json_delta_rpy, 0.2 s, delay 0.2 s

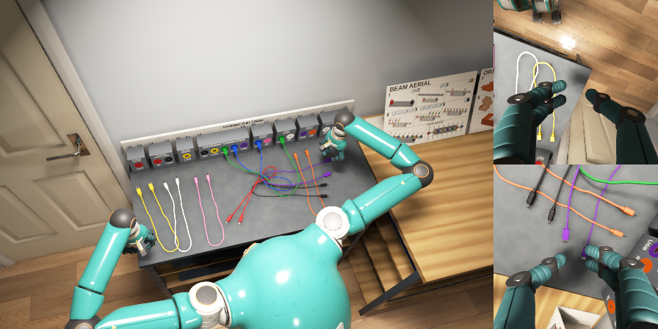R 349 -477 126, 3 -2 -100, 99 10 2, 26, tips 0 -22 146, 12 21 146, -12 21 147. L 381 328 147, 1 -1 -100, 0 100 -1, 27, tips 0 23 146, 12 -21 147, -12 -21 147. Base. Camera -161 270 1384, 44 -29 -85, -53 -85 2

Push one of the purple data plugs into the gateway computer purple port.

{"right": {"position": {"x": -5.3, "y": -6.3, "z": -0.5}, "rotation": {"roll": -0.1, "pitch": 0.0, "yaw": -1.5}, "grip": 0.20}}
